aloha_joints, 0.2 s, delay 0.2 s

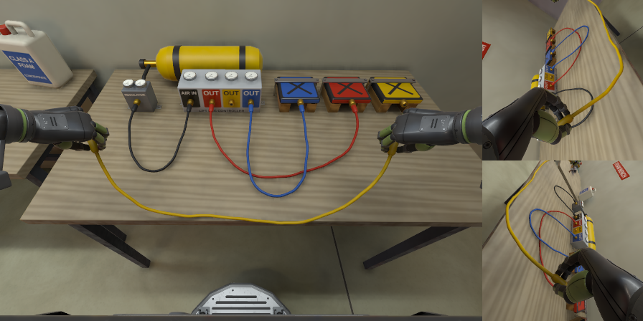R joints 2 74 7 115 89 -63 -53, 438 -364 1017, 39 -18 -90, 40 92 -1, 11, tips 16 32 124, 24 59 125, 7 58 126, -10 42 56, -22 41 51. L joints 5 86 -5 116 95 -48 -50, 442 355 1018, 39 17 -90, -42 91 -1, 12, tips 15 -31 124, 24 -58 125, 6 -58 125, -10 -43 56, -22 -42 51. Torso joints 457. Base. Head 0 53. Camera 95 0 1418, 60 0 -80, 0 -100 0
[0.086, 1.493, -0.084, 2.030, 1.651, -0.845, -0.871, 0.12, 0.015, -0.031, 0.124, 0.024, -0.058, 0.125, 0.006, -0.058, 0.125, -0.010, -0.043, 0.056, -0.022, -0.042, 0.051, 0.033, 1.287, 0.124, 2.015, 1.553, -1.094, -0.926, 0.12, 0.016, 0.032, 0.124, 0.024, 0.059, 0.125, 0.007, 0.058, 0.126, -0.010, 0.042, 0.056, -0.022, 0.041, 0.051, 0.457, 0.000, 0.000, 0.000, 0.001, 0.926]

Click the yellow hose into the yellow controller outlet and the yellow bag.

[0.447, 1.181, -0.283, 1.935, 1.627, -1.156, -1.137, 0.00, 0.017, -0.051, 0.117, 0.022, -0.048, 0.122, 0.005, -0.049, 0.121, -0.010, -0.043, 0.056, -0.021, -0.042, 0.051, 0.316, 1.197, -0.107, 1.839, 1.710, -1.236, -1.309, 0.00, 0.017, 0.053, 0.117, 0.022, 0.049, 0.122, 0.005, 0.048, 0.121, -0.010, 0.042, 0.057, -0.021, 0.041, 0.051, 0.457, 0.000, 0.000, 0.000, 0.001, 0.926]
